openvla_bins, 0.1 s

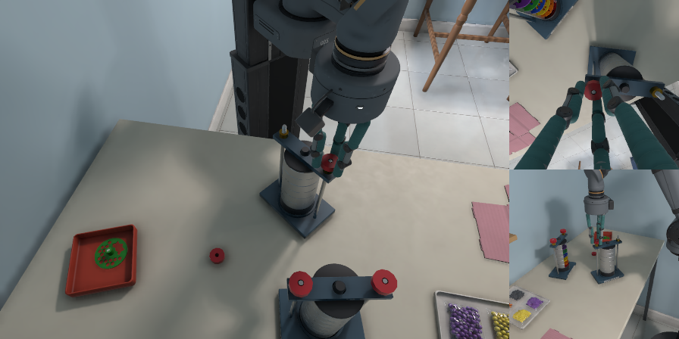R 129 -15 542, 2 59 81, -100 1 2, 29. Base. Camera 657, -2 -59 -81

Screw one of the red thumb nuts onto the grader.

128 128 128 128 143 149 42 128 128 128
